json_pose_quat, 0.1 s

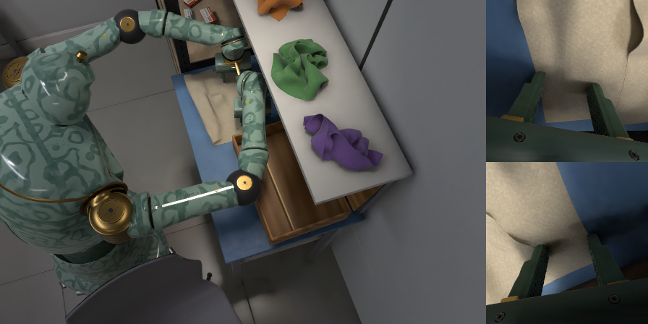R 631 -135 14, 1 2 -100, 84 -55 -1, 46. L 681 35 14, 3 7 -100, -84 54 2, 49. Base. Camera 237 -623 1144, 23 32 -92, 80 -59 0
{"right": {"position": [0.631, -0.135, 0.014], "rotation": [0.007, -0.880, -0.475, -0.007], "gripper": 0.046}, "left": {"position": [0.681, 0.035, 0.014], "rotation": [0.029, -0.476, 0.878, 0.024], "gripper": 0.049}, "base": [0.000, 0.000, 0.000]}

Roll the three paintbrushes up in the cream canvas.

{"right": {"position": [0.631, -0.136, 0.011], "rotation": [0.007, -0.880, -0.475, -0.004]}, "left": {"position": [0.681, 0.036, 0.013], "rotation": [0.028, -0.476, 0.879, 0.026]}}
